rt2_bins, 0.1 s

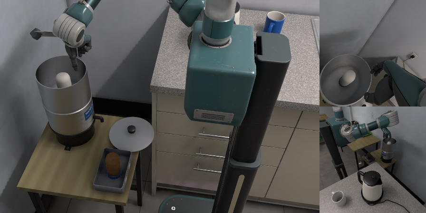R 500 -151 387, 1 1 -100, 22 -98 0, 56, tips 14 11 124, 24 82 125, 6 82 125, -10 40 65, -21 39 59. Base. Camera 84 771 1189, 9 -68 -72, -99 -15 2

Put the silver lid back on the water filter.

0 109 126 128 128 128 134 106 128 128 128 128 128 128 128 128 128 128 128 128 128 128 128 128 128 128
